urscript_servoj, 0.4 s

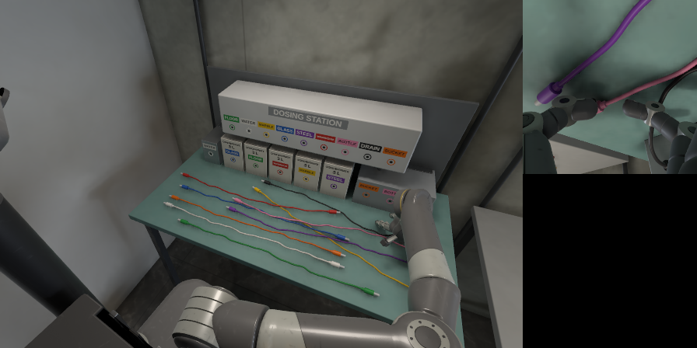R joints 77 80 85 91 -121 86 -56, 651 -366 832, 27 -20 -94, 67 74 4, 29, tips 0 -27 155, 30 125 157, 0 26 160, -30 125 157. Torso joints 675. Base. Camera -73 -213 1648, 65 40 -65, 50 -86 -2
servoj([1.3389, 1.4028, 1.4786, 1.5880, -2.1154, 1.4985, -0.9720])
rq_move(206)
set_thumb([0.000, -0.027, 0.155])
set_index([0.030, 0.125, 0.157])
set_middle([0.000, 0.026, 0.160])
set_ring([-0.030, 0.125, 0.157])
set_torso([0.675])
set_base([0.000, 0.000, 0.0000])

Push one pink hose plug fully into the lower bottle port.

servoj([1.3359, 1.4129, 1.4721, 1.5855, -2.1154, 1.4917, -0.9705])
rq_move(204)
set_thumb([0.000, -0.028, 0.158])
set_index([0.030, 0.124, 0.157])
